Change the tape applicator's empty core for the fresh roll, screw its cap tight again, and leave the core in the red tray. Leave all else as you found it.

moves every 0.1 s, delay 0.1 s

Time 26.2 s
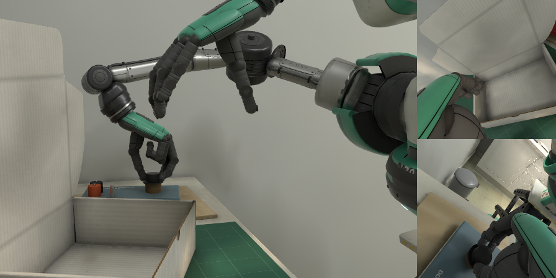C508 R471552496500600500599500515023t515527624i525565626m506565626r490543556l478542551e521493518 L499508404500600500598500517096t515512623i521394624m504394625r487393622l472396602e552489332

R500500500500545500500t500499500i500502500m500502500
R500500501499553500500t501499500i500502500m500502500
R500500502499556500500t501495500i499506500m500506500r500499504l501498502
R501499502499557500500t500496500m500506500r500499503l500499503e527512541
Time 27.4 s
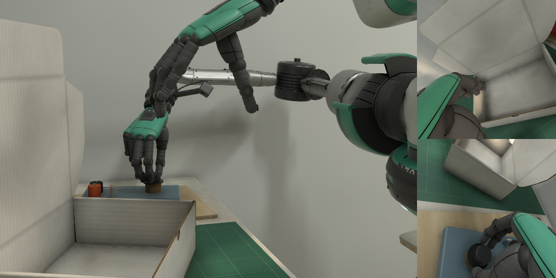C508 R471552496501600501455501411036t515521624i524572626m506572626r490541564l479539559e552507553 L499508404500600500599500517096t515512623i521394624m504394625r487393622l472396602e552489332

R501499499500554501500
R500499499500554501500
R500500499500555500500
R500500499499557500500r500499501e486487493
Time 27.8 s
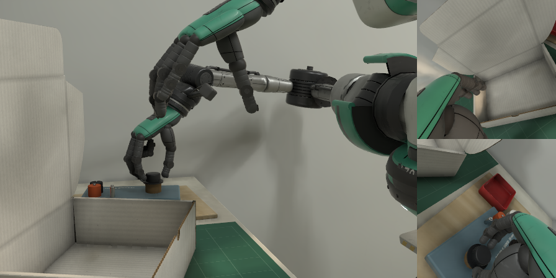C508 R471552496500600500404500473036t515521624i524572626m506572626r490541565l479540559e560511556 L499508404500600500598500517096t515512623i521394624m504394625r487393622l472396602e552489332

R499500499500557500500
R499499499500557500500e466471481
R500501500501557499500
R500501500501558500500e458468468
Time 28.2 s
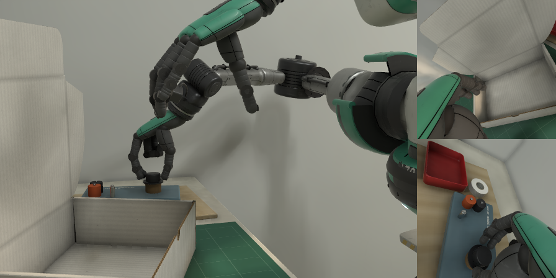C508 R471552496500600498408500540036t515521624i524572626m506572626r490540566l479540559e552505553 L499508404500600500599500517096t515512623i521394624m504394625r487393622l472396602e552488332

R500502500501558499500
R500501500500558499500e461475460
R500501499500557498500
R501500500500557498500
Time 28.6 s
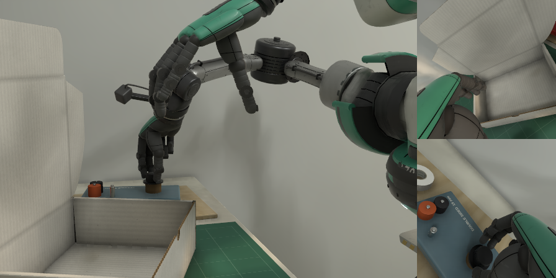C508 R470552496499600499473501596036t515521624i524572626m506572626r490540566l479540559e534493536 L499508404500600500598500517096t515512623i521394624m504394625r487393622l472396602e552488332

R501501499500557498500e472499466
R501501500500557499500e478494467
R500500500501549499500
R500499500501538499500e490495480
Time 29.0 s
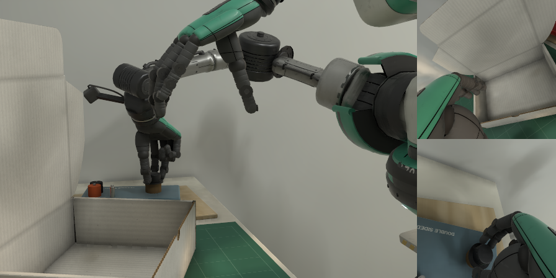C508 R470552496500600500546500589036t515521624i524572626m506572626r490540566l479540559e525492523 L499508404500600500598500517096t515512623i521394624m504394625r487393622l472396602e552489332

R501500500500523500500
hold
hold
hold
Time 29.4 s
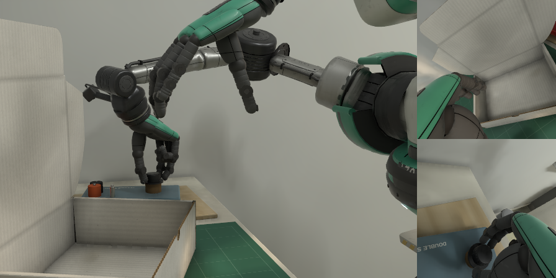C508 R471552496500600500563500578036t515521624i524572626m506572626r490540566l479540559e523491521 L499508404500600500599500517096t515512623i521394624m504394625r487393622l472396602e552488332

hold
hold
R500499500
R500500500
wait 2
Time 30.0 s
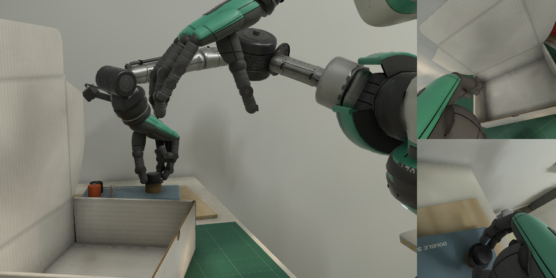C508 R471552496500600500563500578036t515521624i524572626m506572626r490540566l479540559e523491521 L499508404500600500598500517096t515512623i521394624m504394625r487393622l472396602e552488332

hold
Rt500505500i500495500m500495500
R500499501500497500500t500510500i500489500m500489500
R500499501500495500500t501506499i500496499m500496499r500500499
R500499501500493500500t501507498i499497498m500495497r500501498l500500499
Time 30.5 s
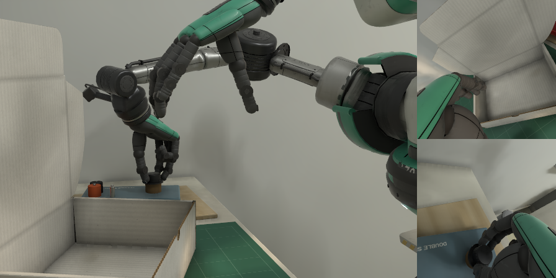C508 R471552496500600500560500580026t515526625i524566626m506569627r490540566l479540559e524491521 L499508404500600500599500517096t515512623i521394624m504394625r487393622l472396602e552488332

R499500500500489500500t501512497i499494498m500492497r500500497l500500498
R499500500500479500500t500513497r500500497l500500498
R500500500500467500500t500513497i500493499m500490497r500501498l500500498
R500500500500455500500t501514497r500501498
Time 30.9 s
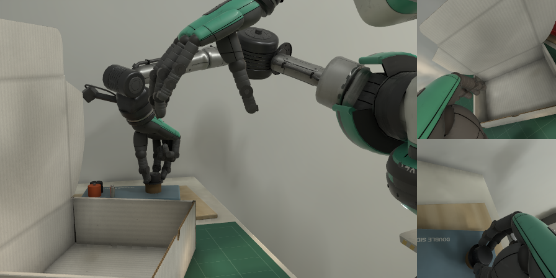C508 R471552496500600500543500590025t515527624i524566625m506569626r490540563l478540557e525490522 L499508404500600500599500517096t515512623i521394624m504394625r487393622l472396602e552488332

R499500500500447501500t501516496i499493498m500489496
R499501500500444501500
R500501500500443500500t502518495i499492498m500488496r500500499l501501499
R500500501500443500500t503519495
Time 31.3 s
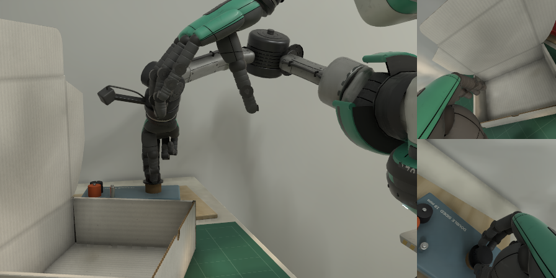C508 R471552496500600500473500596025t514527624i524565625m506569626r490541562l478540556e532490533 L499508404500600500599500517096t515512623i521394624m504394625r487393622l472396602e552488332

R500500501500444500500t503521494i498491498m500487496r500501499
R500501501500444500500
R500501501500444500500t502523493i498491497m500487495r500500499l500500499
R500501501500443499500t502524492i499490497
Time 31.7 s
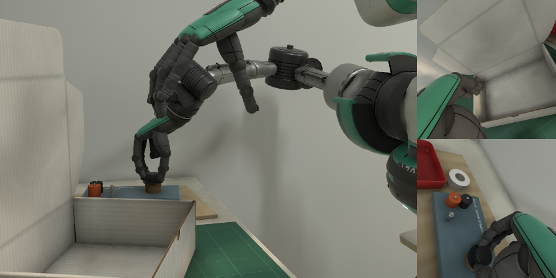C508 R471552496500600500413500549024t515527625i523565625m505568626r490542561l479541555e546499548 L499508404500600500599500517096t515512623i521394624m504394625r487393622l472396602e552488332

R500501501501443499500t502525492m500486495r500500499l500500499
R500501501501443499500t503526491i499489497m500486494r500501499
R500502501500444499500t503527491m500485494l500500499
R500502502500444499500t502528490i498488496m500484493r499500499
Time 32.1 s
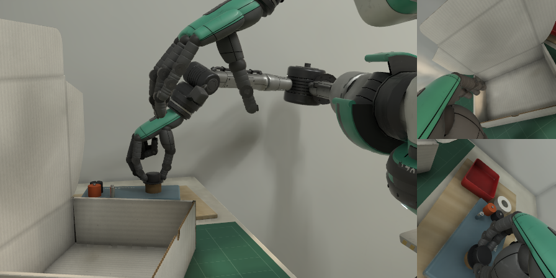C508 R471552496500600501404500474024t515527624i524565625m506568626r490542559l479541554e559510556 L499508404500600500598500517096t515512623i521394624m504394625r487393622l472396602e552488332

R500502502500444499500t502529489
R500503502500443499500
R500503501500443498500t502530488i497486495m500482492r500501499l500501499
R500502501500443498500
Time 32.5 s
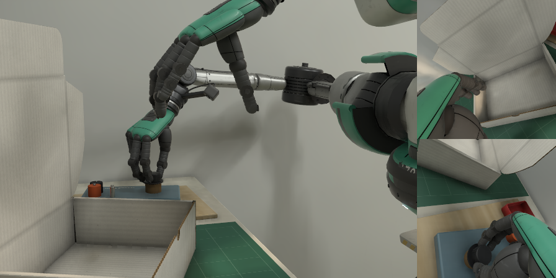C508 R470552496498600501458500409024t516528624i524566625m506569627r490542559l478541553e554508554 L499508404500600500598500517096t515512623i521394624m504394625r487393622l472396602e552488332

R500502500501442498500t502531487i497484495m500480491r500501499
R501502500501442498500
R501503500501442499500t502533487i498483495m499479491r500500499l501500499
R501502500500443499500t502534485i498482494m499478490
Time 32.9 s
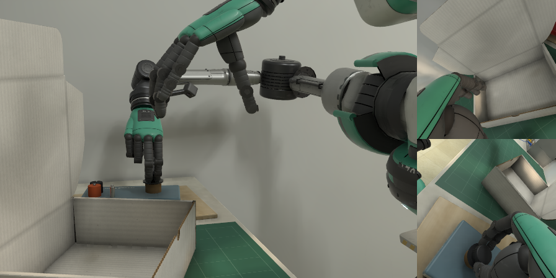C508 R470552496497600499534500406024t515528624i524565625m506569627r490543558l478542552e538505543 L499508404500600500598500517096t515512623i521394624m504394625r487393622l472396602e552488332

R501502501500443499500
R500502500501442499500t503536484m500478490r500500499
R500501499501442499500
R500501498501442499500
